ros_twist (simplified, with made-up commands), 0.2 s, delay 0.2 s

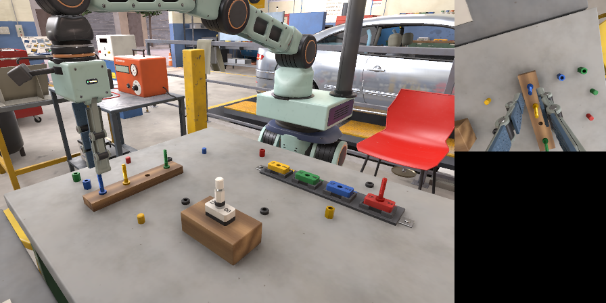R 725 -9 974, -1 0 -100, 0 -100 0, 27. Base. Camera 917 512 1201, -67 -63 -39, -68 73 -1

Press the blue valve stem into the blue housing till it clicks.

twist: {linear: {x: 0.003, y: 0.003, z: -0.070}, angular: {x: 0.00, y: 0.00, z: 0.00}}
gripper: {position: 0.027}
cmd_vel: {linear: {x: 0.000, y: 0.000}, angular: {z: 0.00}}
